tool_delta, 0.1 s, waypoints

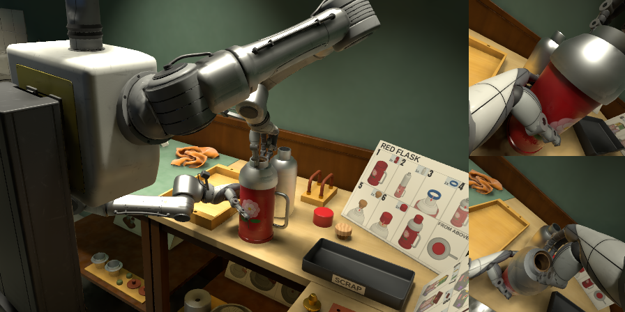R 97 485 1156, 1 100 0, 49 0 87, 47, tips 13 18 134, 26 82 135, 6 80 135, -11 47 60. L 92 651 1159, 82 34 -45, -48 0 -88, 104, tips 9 11 132, 25 -112 134, 7 -111 135, -11 -110 132. Base. Camera 752, 1 38 92, 100 -3 0

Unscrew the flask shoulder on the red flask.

R502500501500502492485t503545484i498475494m500479493r500500500 L499500502500501500488t498460501i498538503m499520500r500508501
